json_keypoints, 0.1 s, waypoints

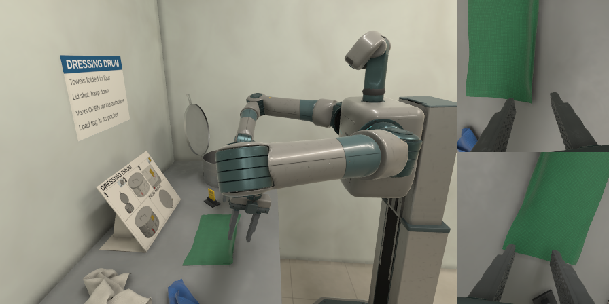R 547 -118 93, 22 8 -97, 94 24 23, 54. L 486 152 96, 27 -2 -96, -94 -24 -26, 54. Base. Camera 384 977 667, 14 -94 -31, -99 -14 -4
{"right": {"points": [520.4, -127.1, 210.1, 511.9, -126.5, 84.9, 581.5, -109.1, 101.9]}, "left": {"points": [453.4, 154.0, 211.2, 451.2, 142.8, 86.2, 520.1, 160.6, 105.1]}, "base": [0.0, 0.0, 0.000]}

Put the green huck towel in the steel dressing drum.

{"right": {"points": [598.0, -114.7, 239.6, 567.2, -116.4, 117.9, 633.4, -84.3, 123.0]}, "left": {"points": [472.6, 146.8, 239.4, 455.7, 120.1, 118.0, 521.5, 152.4, 123.9]}, "base": [0.6, -0.1, 0.000]}
